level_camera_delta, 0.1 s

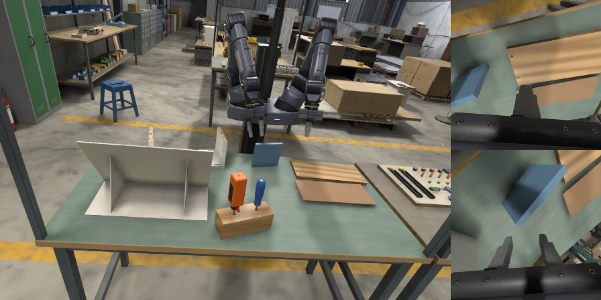R 197 505 1064, 22 88 -41, 82 -39 -41, 44. L 455 512 1131, -2 93 -37, 96 -9 -26, 0. Base. Camera 682, 5 49 87, 99 -11 0

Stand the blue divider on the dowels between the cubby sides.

R522497505517523498499 L558505513522499499500 B500500500
